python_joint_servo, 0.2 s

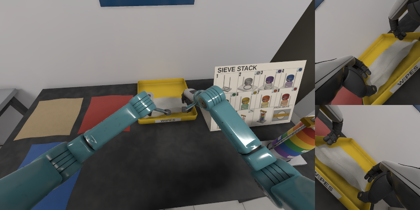R joints 38 17 -31 94 13 -69 24, 594 -142 852, 13 3 -99, 98 17 14, 41, tips 15 19 124, 21 74 125, 4 75 125. L joints 47 9 -54 91 0 -81 56, 569 37 854, 14 1 -99, -99 -3 -14, 34, tips 15 -22 124, 21 -71 125, 4 -71 125. Torso joints 299. Base. Head 0 48. Camera 150 0 1352, 67 0 -74, 0 -100 0
right.servo_j([0.659, 0.300, -0.546, 1.638, 0.233, -1.206, 0.416])
right.gripper.move(0.041)
right.move_thumb(0.015, 0.019, 0.124)
right.move_index(0.021, 0.074, 0.125)
right.move_middle(0.004, 0.075, 0.125)
left.servo_j([0.822, 0.161, -0.938, 1.584, 0.005, -1.419, 0.970])
left.gripper.move(0.034)
left.move_thumb(0.015, -0.022, 0.124)
left.move_index(0.021, -0.071, 0.125)
left.move_middle(0.004, -0.071, 0.125)
torso.move(0.299)
base.move(0.000, 0.000, 0.000)
head.move(0.001, 0.839)

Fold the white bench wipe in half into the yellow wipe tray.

right.servo_j([0.657, 0.312, -0.540, 1.729, 0.243, -1.304, 0.428])
right.move_thumb(0.015, 0.018, 0.124)
left.servo_j([0.823, 0.172, -0.923, 1.669, 0.028, -1.504, 0.955])
left.move_thumb(0.015, -0.023, 0.124)
